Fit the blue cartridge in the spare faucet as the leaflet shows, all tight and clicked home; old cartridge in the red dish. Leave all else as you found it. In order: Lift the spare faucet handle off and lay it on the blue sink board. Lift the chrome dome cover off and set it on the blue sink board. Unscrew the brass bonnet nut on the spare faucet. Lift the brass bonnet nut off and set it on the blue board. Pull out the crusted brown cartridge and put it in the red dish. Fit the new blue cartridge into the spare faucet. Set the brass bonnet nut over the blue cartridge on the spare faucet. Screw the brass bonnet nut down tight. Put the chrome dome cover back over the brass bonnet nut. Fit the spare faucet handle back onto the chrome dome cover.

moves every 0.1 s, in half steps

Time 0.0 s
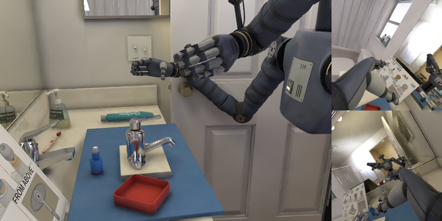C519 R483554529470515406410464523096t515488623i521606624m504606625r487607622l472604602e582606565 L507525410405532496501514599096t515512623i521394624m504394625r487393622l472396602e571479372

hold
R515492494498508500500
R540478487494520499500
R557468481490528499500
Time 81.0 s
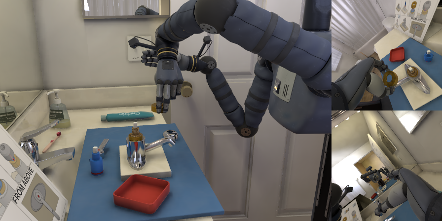C519 R491542523440505420423470556096t515488623i521606624m504606625r487607622l472604602e583616548 L498567463492600500490499600041t514484624i524427625m506430625r490457556l478458551e527501418

L572542475500506500500e538434499
L548568456499506494500e525460497
L531582446499506490500e511482495
L526584443499506490500e502494496
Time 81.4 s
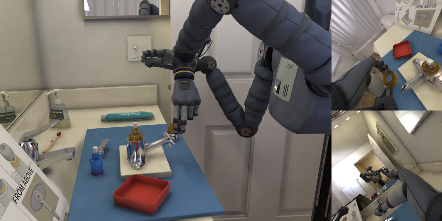C519 R491542523440505420423470556096t515488623i521606624m504606625r487607622l472604602e583616548 L509582454496600500495499600041t513484624i524427625m507430625r490457556l478458551e532491418

L525584445499506492500e498502500
L527582447499506494500e497506510
L522580458499504496500e497510526
L514572474499502496500e497512540
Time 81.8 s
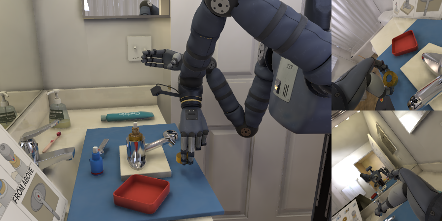C519 R491542523440505420423470556096t515488623i521606624m504606625r487607622l472604602e583616548 L514600443500600500499500600041t513484624i524427625m507430625r490457556l478458551e532492420

L506554489e499512540
L501536496t503484497e500510532
L500522500e499508520
L500512500e498504512
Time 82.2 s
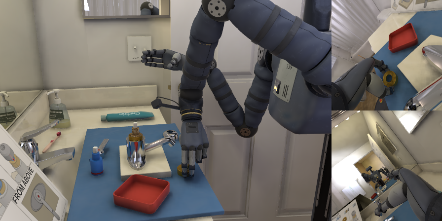C519 R491542523440505420423470556096t515488623i521606624m504606625r487607622l472604602e583616548 L514608443501600499499501600041t515484624i524427625m507430625r490457556l478458551e531495427

L500506500
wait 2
L500500500t500492499i499505499m500503499
L500498500t500501500i500501500m500501500
L502498498t500502500i500499500m500499500
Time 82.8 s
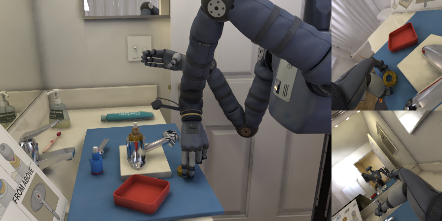C519 R491542523440505420423470556096t515488623i521606624m504606625r487607622l472604602e583616548 L514608443501600500499500600042t515485624i524426625m507429625r490457556l478458551e531495428

L502498498t500502500i500497500m500497500
L500496498500502500500t500503500i500496500m500496500
Lt500507500i500492500m500489500r500501502l500501501
L500494500t500508500i500490500m500488500r500503503l500500503
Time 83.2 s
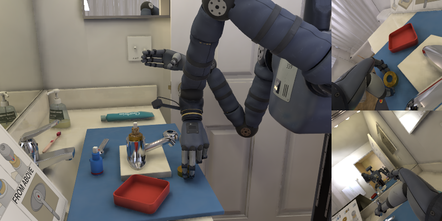C519 R491542523440505420423470556096t515488623i521606624m504606625r487607622l472604602e583616548 L514607442501600499500501600051t515489624i524422625m507424625r490458556l478458551e532494428

L502490500t500504500m500490500r500502506l500501504e502496488
L502478500t501500500r500501504e501494478
L500470498r500500503l501502505e500490470
L498466500r500500502l501502503e500490466
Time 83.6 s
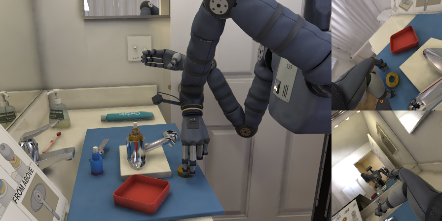C519 R491542523440505420423470556096t515488623i521606624m504606625r487607622l472604602e583616548 L515603442501600499500501600064t515493624i524414625m507414625r490460562l478460556e532493423

L500468500r500500502l501501503e502492468
L500476500r500500502e501494478
L500486500r500500502l500500502e500496486
Lr500500502l500500501
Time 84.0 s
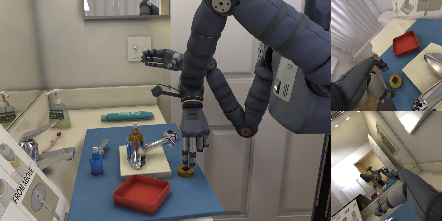C519 R491542523440505420423470556096t515488623i521606624m504606625r487607622l472604602e583616548 L514598442501600500500500600063t515492624i524414625m507414625r490460564l479461559e532492419

hold
L500500500
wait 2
Lt500502501i499497501m499505499
Lt499508501i496490501m498522490
Lt500515500i494485500m498535472
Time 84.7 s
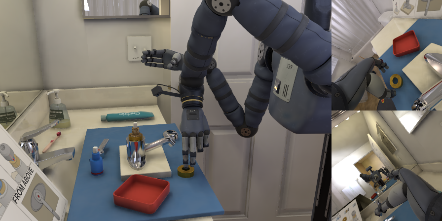C519 R491542523440505420423470556096t515488623i521606624m504606625r487607622l472604602e583616548 L515598442501600499500501600065t515495625i523410626m506422623r490460566l479461560e532492418

Lt500516498i493485497m500535460
Lt500512498i497491498m499520464
Lm501508476
Li497498499m501501490
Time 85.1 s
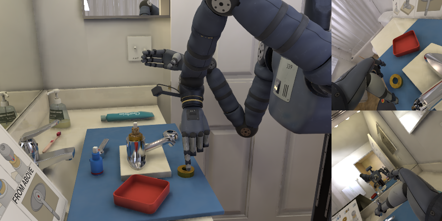C519 R491542523440505420423470556096t515488623i521606624m504606625r487607622l472604602e583616548 L515598442501600499500501600071t515511623i517395624m506456579r490460566l479461560e532492418

Li498500500m501500495
L498498500502500500500t500491502i498503501m500500498
L492490503506506503500t500483502i499512502e499500480
L483480508509514507500e497502459
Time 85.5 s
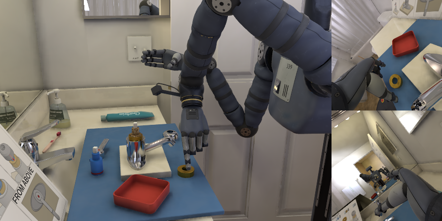C519 R491542523440505420423470556096t515488623i521606624m504606625r487607622l472604602e583616548 L514597443500600501501499600062t515504625i515399625m506456574r490460566l479461560e532492416

L474470511513522510500t500489500i500513500e498504441
L466462514517528510500t500492499i500510499e499508427
L462460515521530513500t500490500i500510500e500516421
L460460515520532515500t500498500i500501500e500520421
